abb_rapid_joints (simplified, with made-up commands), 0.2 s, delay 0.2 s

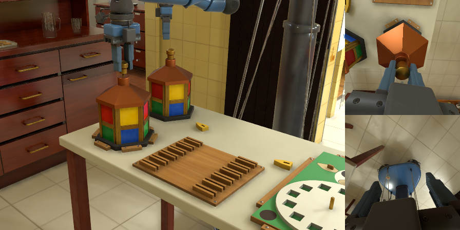R joints -17 7 107 0 -114 17, 447 -106 206, 0 0 -100, 0 -100 0, 94. L joints 30 44 53 0 -96 98, 598 510 227, 1 0 -100, 79 61 1, 29. Torso joints 831. Base. Camera 519 1627 526, -6 -92 -38, -100 6 1
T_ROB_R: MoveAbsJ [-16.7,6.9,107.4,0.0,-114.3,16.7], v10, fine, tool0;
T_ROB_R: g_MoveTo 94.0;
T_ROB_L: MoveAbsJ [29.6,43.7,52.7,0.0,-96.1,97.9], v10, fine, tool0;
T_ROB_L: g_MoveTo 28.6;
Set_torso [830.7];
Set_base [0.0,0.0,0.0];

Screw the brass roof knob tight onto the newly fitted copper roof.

T_ROB_R: MoveAbsJ [-16.6,6.7,107.9,0.0,-114.5,16.7], v20, fine, tool0;
T_ROB_L: MoveAbsJ [29.5,42.8,56.7,0.0,-99.3,97.9], v80, fine, tool0;
T_ROB_L: g_MoveTo 0.0;
Set_base [0.1,0.1,0.0];
